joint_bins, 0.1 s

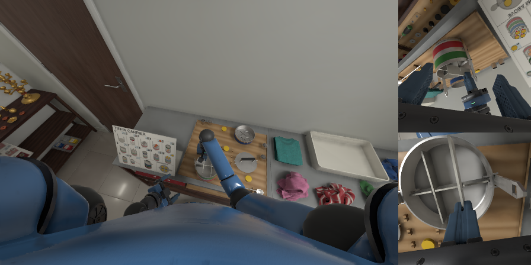R joints -29 11 90 4 -106 34, 428 -9 146, -11 1 -99, 8 100 0, 2. L joints 10 -59 144 31 -54 -85, 233 148 241, 59 -32 -74, 76 52 38, 94. Torso joints 827. Base. Camera 100 5 940, 55 4 -84, 7 -100 0

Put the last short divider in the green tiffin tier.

128 128 126 128 130 128 0 128 128 128 128 128 128 255 128 128 128 128
